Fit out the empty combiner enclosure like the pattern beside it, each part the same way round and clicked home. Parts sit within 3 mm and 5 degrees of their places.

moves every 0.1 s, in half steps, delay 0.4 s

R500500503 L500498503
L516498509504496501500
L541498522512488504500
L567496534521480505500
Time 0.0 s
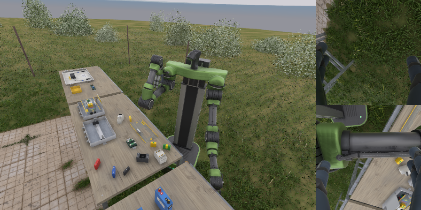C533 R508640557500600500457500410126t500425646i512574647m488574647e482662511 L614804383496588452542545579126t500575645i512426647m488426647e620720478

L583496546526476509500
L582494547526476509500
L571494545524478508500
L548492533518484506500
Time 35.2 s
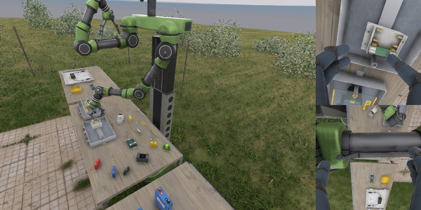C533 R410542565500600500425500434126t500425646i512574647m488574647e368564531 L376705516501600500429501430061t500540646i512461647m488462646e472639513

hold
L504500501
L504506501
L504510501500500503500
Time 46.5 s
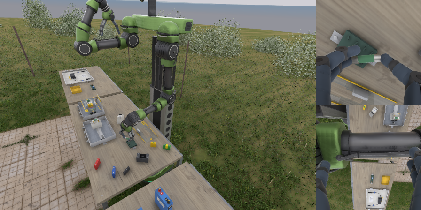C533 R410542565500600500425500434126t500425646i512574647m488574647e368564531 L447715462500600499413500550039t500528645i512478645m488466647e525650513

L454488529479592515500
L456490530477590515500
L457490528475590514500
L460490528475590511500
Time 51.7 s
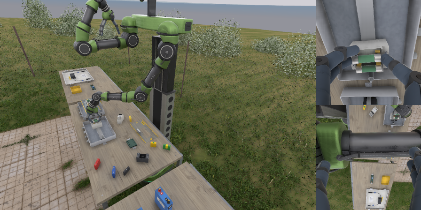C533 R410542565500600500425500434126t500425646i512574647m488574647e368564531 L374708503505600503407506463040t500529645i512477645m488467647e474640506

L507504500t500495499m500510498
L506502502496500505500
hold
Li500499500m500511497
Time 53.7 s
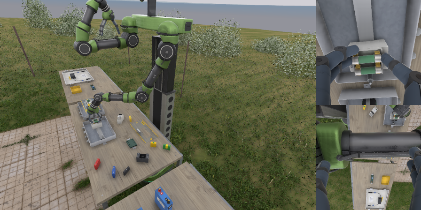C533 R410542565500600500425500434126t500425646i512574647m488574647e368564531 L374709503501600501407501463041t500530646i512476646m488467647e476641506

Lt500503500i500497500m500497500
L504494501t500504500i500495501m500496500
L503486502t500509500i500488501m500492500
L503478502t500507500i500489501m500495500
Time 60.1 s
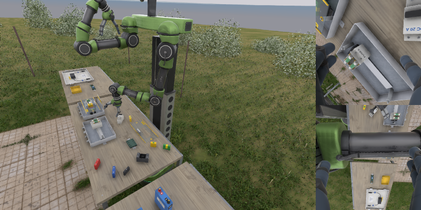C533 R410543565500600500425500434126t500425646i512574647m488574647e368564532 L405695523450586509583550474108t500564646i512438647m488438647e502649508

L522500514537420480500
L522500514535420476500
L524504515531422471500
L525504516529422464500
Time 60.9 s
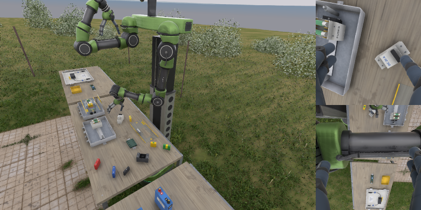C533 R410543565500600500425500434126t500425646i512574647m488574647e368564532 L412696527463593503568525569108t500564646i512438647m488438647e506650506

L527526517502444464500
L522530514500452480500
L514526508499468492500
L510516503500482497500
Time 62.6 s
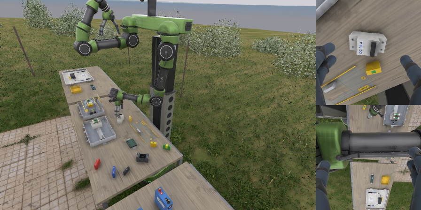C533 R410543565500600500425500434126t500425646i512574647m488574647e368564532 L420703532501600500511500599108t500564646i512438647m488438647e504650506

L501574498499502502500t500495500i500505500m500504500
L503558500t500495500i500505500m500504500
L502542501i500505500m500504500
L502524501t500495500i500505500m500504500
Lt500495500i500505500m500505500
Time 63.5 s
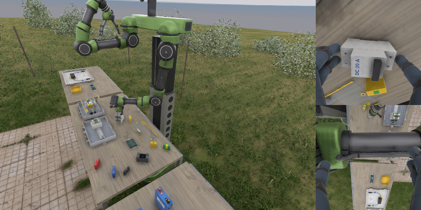C533 R410543565500600500425500434126t500425646i512574647m488574647e368564532 L420719532500600500512500599090t500554646i512448646m488446647e503649506

Lt500499500i500502500m500501500
Lt500484499i500514500m500511500
Lt500468495i500525498m500523498
Lt500459490i500532495m500531496
Li500532495m500531495
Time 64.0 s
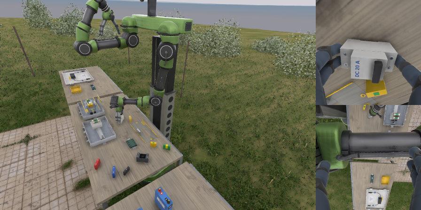C533 R410543565500600500425500434126t500425646i512574647m488574647e368564532 L420720532500600500512500599082t500550646i512450647m488451647e503649506

Lt500460490i500535494m500534495
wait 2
L496480492502518501500
L488462486500538503500
L478450476499560512500
L473452473496574522500
L471458469492578534500
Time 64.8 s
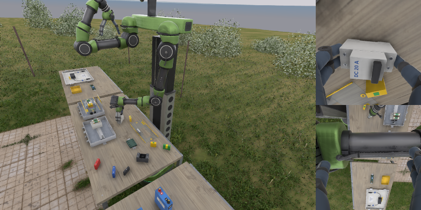C533 R410543565500600500425500434126t500425646i512574647m488574647e368564532 L420720532500600500512500599077t500546645i512452647m488452647e503649506

L471462469487578542500
L474468471483578544500
L476472472478580541500
L476476475475582534500
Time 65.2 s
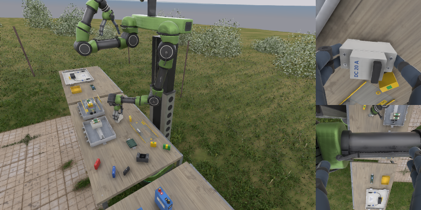C533 R410543565500600500425500434126t500425646i512574647m488574647e368564532 L417713529494600500539502592077t500546645i512452647m488452647e499649506

L478480476473584527500
L477480478470586520500
L478482479469586515500
L478482479467586511500
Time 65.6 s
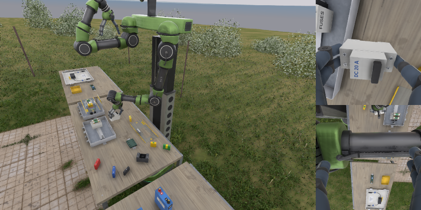C533 R410543565500600500425500434126t500425646i512574647m488574647e368564532 L410707523468595500576526560077t500546645i512452647m488452647e501649506

L478482479467586508500
L478482479465588504500
L478482479466588500500
L478484479464586496500
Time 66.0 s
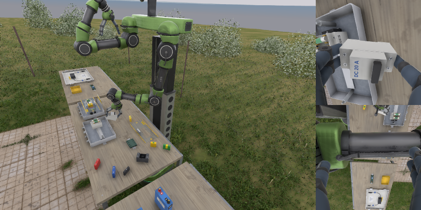C533 R410543565500600500425500434126t500425646i512574647m488574647e368564532 L406704519457590504590542512077t500546645i512452647m488452647e500649507

L477484478464586491500
L474484478464586488500
L472482477466584482500
L470482476468584476500
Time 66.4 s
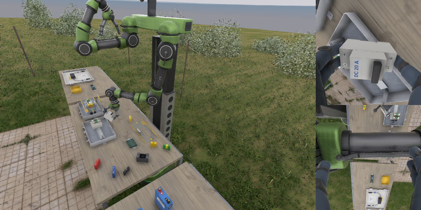C533 R410543565500600500425500434126t500425646i512574647m488574647e368564532 L402702516457590507584542465077t500546645i512452647m488452647e497648508

L467482474468582472500
L467482471472582467500
L462482470476582468500
L464484468482586470500
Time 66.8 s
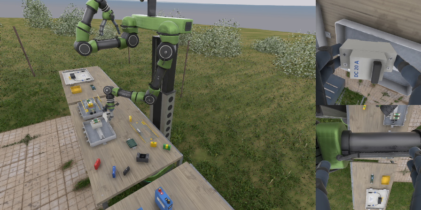C533 R410543565500600500425500434126t500425646i512574647m488574647e368564532 L397700512469595507553524418077t500546645i512452647m488452647e489646509

L464488468488588476500
L466492468492590484500
L471496469496592492500
L472502470498594499500
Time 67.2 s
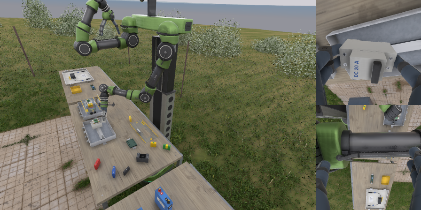C533 R410543565500600500425500434126t500425646i512574647m488574647e368564532 L392698508487599503516505401077t500546645i512452647m488452647e482644511

L473512473499592502500
L474534474499586502500
L477556478499576502500
L485572484500552503500
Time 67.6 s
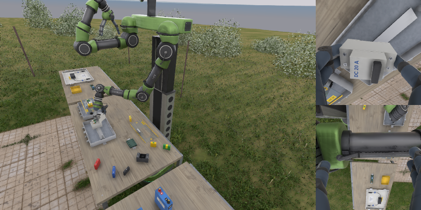C533 R410543565500600500425500434126t500425646i512574647m488574647e368564531 L385697503500600501466501406077t500546645i512452647m488452647e478642509

L493574492500528503500
L500552497
hold
L504506501
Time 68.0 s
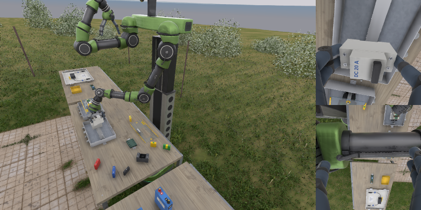C533 R410543565500600500425500434126t500425646i512574647m488574647e368564532 L380701498501600500424500435077t500546645i512452647m488452647e480643507

hold
hold
hold
L502498501
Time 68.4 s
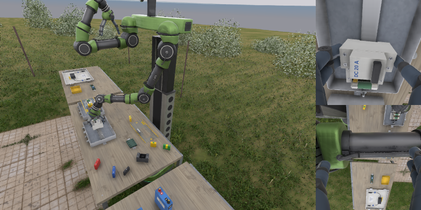C533 R410543565500600500425500434126t500425646i512574647m488574647e368564532 L379712497500600500417500445077t500546645i512452647m488452647e480643506

L499502502501500498500
L498506503
L496510505
L499510504501500498500
L499512504
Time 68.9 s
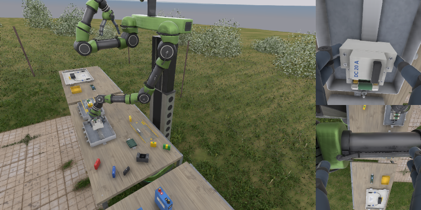C533 R410543565500600500425500434126t500425646i512574647m488574647e368564532 L379712497500600500417500445077t500546645i512452647m488452647e480643506

L502512504
L503512502
L502508501
L502508501
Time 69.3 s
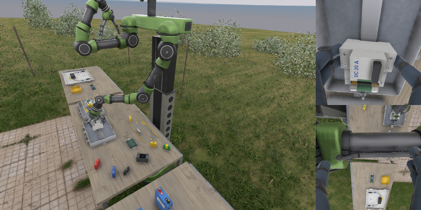C533 R410543565500600500425500434126t500425646i512574647m488574647e368564532 L378714498501600501417501445077t500546645i512452647m488452647e478642506

L502506501
L503508502
L504508501
L507510500
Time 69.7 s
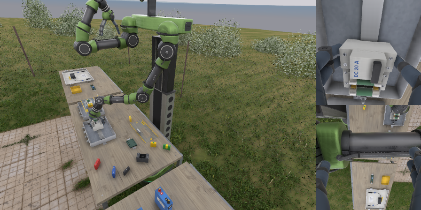C533 R410543565500600500425500434126t500425646i512574647m488574647e368564532 L378716498501600501417501445077t500546645i512452647m488452647e477642506

L507516500501500498500
L510520500
L510524500
L512528501500500497500
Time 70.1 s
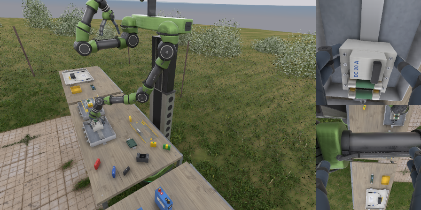C533 R410543565500600500425500434126t500425646i512574647m488574647e368564532 L378717498501600501417501445077t500546645i512452647m488452647e477642506

L514532501
L514536501501500496500
L517540500
L519542501
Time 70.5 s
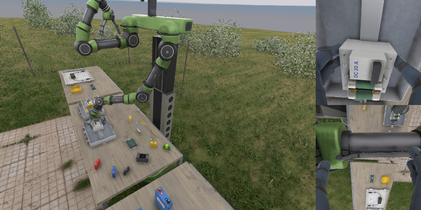C533 R410543565500600500425500434126t500425646i512574647m488574647e368565532 L378718498501600501417501445077t500546645i512452646m488452646e476641506

L500498500500500500500
L502498501500500497500
hold
hold
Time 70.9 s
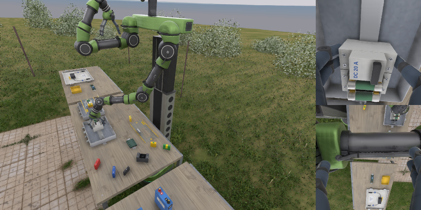C533 R410543565500600500425500434126t500425646i512574647m488574647e368565532 L378718498501600501416501445077t500546644i512452646m488452646e476641506

hold
hold
L506500502t500472496i500525498m500524498
L506498502t500492500i500507500m500507500
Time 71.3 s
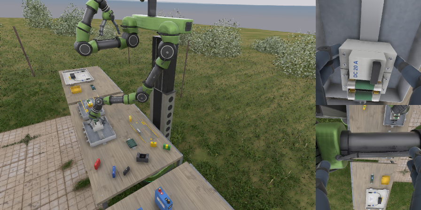C533 R410543565500600500425500434126t500425646i512574647m488574647e368565532 L378718498502600501417502445077t500546644i512452646m488451647e476641506

L507496500t500501500i500499500m500499500
R504500501 L507492500500498497500t500502500i500497500m500497500
L514468495500494500500t500502500i500496500m500496500
L526444484500488500500t500503500i500495500m500495500
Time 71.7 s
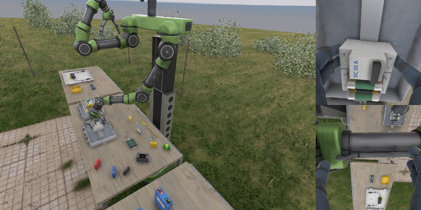C533 R410543565500600500425500434126t500425646i512574647m488574647e368564532 L378718498502600501417502445077t500546644i512452646m488452647e476641506

L558436461502470501500t500514500i500488500m500488500
L592444438502452501500t500517501i500489500m500489500
L617462422502438504500t500511501i500493500m500493500
L627474414502430504500t500503501
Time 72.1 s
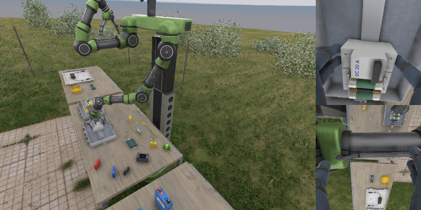C533 R409543565500600500425500434126t500425646i512574647m488574647e368564532 L379715498502600501417502444085t500551644i512448646m488448647e479642506

L630484409502426504500
L630490409500422503500t500498500
L630494409500420503500t500499500
L630496409498418503500
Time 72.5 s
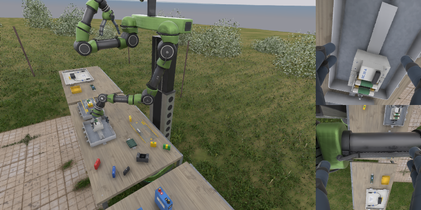C533 R410543565500600500425500434126t500425646i512574647m488574647e368564531 L391707490501600502432502427110t500566645i512438647m488438647e489646504

L632496411498416503500
L632498411498414503500
L628498413498412503500
L624500415496412502500
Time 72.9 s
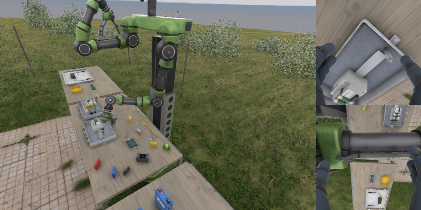C533 R410543565500600500425500434126t500425646i512574647m488574647e368564532 L412705475497600503469502405109t500564646i512438647m488438647e505650503

L622502418496412502500
L619502418496412502500
L618502420494412501500
L615502420494412501500
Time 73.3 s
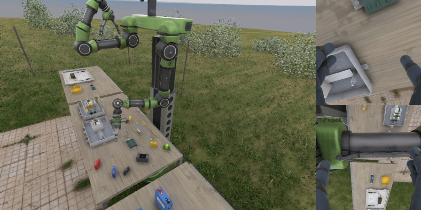C533 R410543565500600500425500434126t500425646i512574647m488574647e368564532 L433704460493600500517502401109t500564646i512438647m488438647e516650505

L614504422494412501500
L613506424496414499500
L607506427496418499500
L598508433496424499500
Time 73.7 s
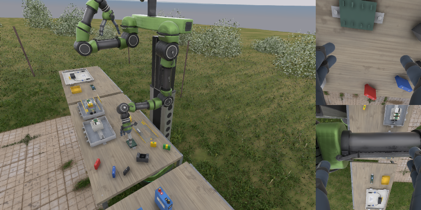C533 R410543565500600500425500434126t500425646i512574647m488574647e368564532 L453704446492600495563501422109t500564646i512438647m488438647e520650507

L580512445496438499500
L562516459497452498500
L538514475497472498500
hold
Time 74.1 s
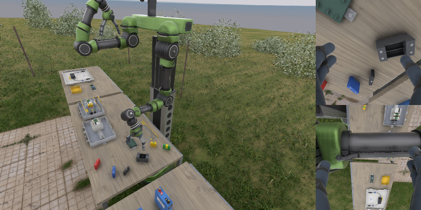C533 R410543565500600500425500434126t500425646i512574647m488574647e368564532 L471705434495599490592501461109t500564646i512438647m488438647e519650507

L507502498498496499500
hold
hold
L499522502t500495500i500505500m500504500
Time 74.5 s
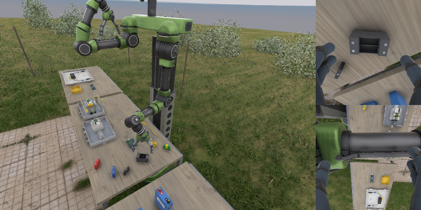C533 R410543565500600500425500434126t500425646i512574647m488574647e368564532 L482707425499599487600500491109t500564646i512438647m488438647e516650505

L497546500
L496558499t500495500i500505500m500504500
L497554500502500501500t500495500i500505500m500504500
L497542500t500495500i500505500m500504500
